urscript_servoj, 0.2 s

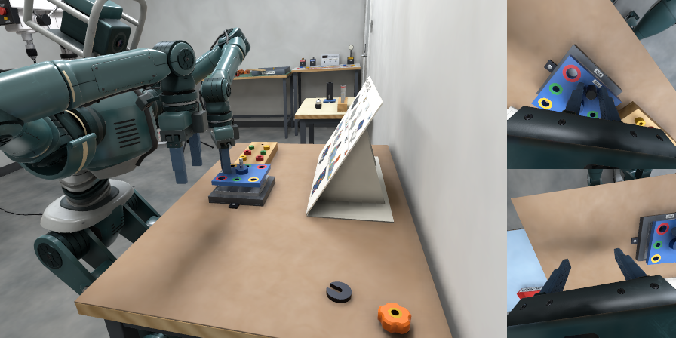R joints 122 52 -99 119 -65 95 -119, 359 -193 164, -1 0 -100, -10 99 0, 81. L joints 122 21 -112 118 -68 69 -63, 343 40 75, 2 0 -100, -50 87 -1, 29. Torso joints 277. Base. Camera 658 -741 395, -27 89 -37, 96 26 -7
servoj([2.1252, 0.9047, -1.7228, 2.0830, -1.1272, 1.6597, -2.0736]) # right
rq_move(67) # right
servoj([2.1332, 0.3583, -1.9587, 2.0559, -1.1802, 1.1992, -1.0962]) # left
rq_move(189) # left
set_torso([0.277])
set_base([0.000, 0.000, 0.0000])

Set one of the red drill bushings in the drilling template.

servoj([2.1569, 0.3754, -1.9298, 2.0483, -1.1445, 1.2352, -1.1153]) # left
rq_move(188) # left
set_base([0.000, 0.000, -0.0001])
